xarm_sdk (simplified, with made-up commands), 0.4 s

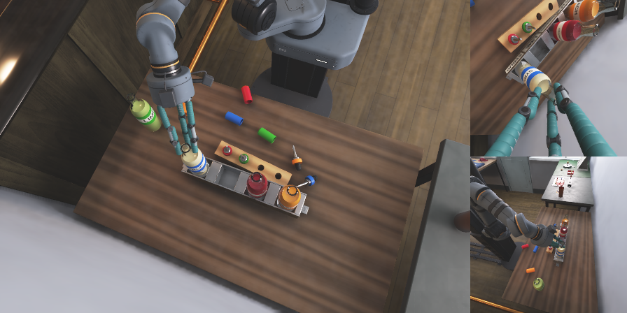R 605 -137 223, 54 29 -79, -7 95 31, 32. Camera 784 140 984, -25 -19 -95, -38 92 -8
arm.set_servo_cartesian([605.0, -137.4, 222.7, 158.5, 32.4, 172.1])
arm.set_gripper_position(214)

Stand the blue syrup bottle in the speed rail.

arm.set_servo_cartesian([604.1, -137.5, 192.3, 158.4, 32.3, 172.0])
arm.set_gripper_position(3)
